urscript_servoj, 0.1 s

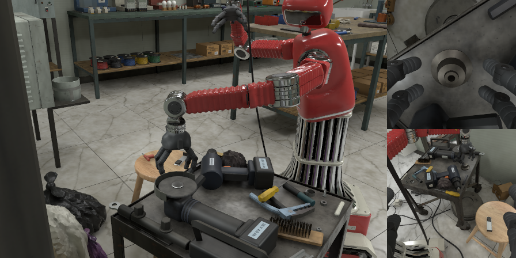R joints 96 34 -29 114 113 -80 91, 464 -32 1041, 0 89 -45, 99 -5 -12, 126, tips 18 -74 147, 18 74 147, -18 74 147, -18 -74 147. L joints 114 71 -106 68 -84 80 -154, 567 621 643, 1 -1 -100, -86 -50 -1, 68, tips 19 42 145, 18 -42 145, -18 -42 145, -18 42 144. Torso joints 163. Camera 329 1660 1236, 16 -91 -38, -98 -18 1
servoj([1.6686, 0.5881, -0.5083, 1.9813, 1.9643, -1.3988, 1.5953]) # right
rq_move(0) # right
set_thumb([0.018, -0.074, 0.147]) # right
set_index([0.018, 0.074, 0.147]) # right
set_middle([-0.018, 0.074, 0.147]) # right
set_ring([-0.018, -0.074, 0.147]) # right
servoj([1.9885, 1.2459, -1.8431, 1.1836, -1.4664, 1.3980, -2.6884]) # left
rq_move(117) # left
set_thumb([0.019, 0.042, 0.145]) # left
set_index([0.018, -0.042, 0.145]) # left
set_middle([-0.018, -0.042, 0.145]) # left
set_ring([-0.018, 0.042, 0.144]) # left
set_torso([0.163])

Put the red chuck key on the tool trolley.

servoj([2.0242, 1.2063, -1.8618, 1.2200, -1.4030, 1.3807, -2.6168]) # left
rq_move(116) # left
set_thumb([0.019, 0.043, 0.145]) # left
set_middle([-0.018, -0.041, 0.144]) # left
